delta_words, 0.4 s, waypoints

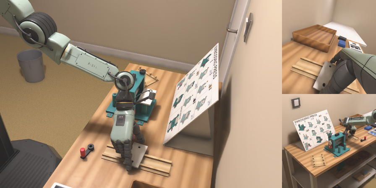R 16 749 618, 32 94 -12, -35 0 -94, 82, tips 20 -13 147, 19 123 149, 8 53 90, -13 48 79. Camera 774, 3 61 79, 100 -5 0

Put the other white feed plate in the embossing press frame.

R right 0 close 11t500507502i500494501m500500499r500500500
